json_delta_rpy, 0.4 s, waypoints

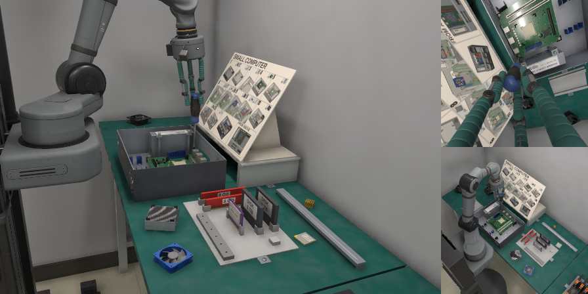R 477 226 211, 13 0 -99, -95 -28 -13, 36. Base. Camera 102 -894 491, 37 86 -35, 93 -37 5

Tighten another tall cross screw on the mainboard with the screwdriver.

{"arm": {"position": {"x": 0.9, "y": 2.7, "z": -2.8}, "rotation": {"roll": 0.0, "pitch": 0.5, "yaw": -53.4}, "grip": 0.00}, "base": {"forward": 0.0, "left": -0.2, "turn_left": 0.0}}
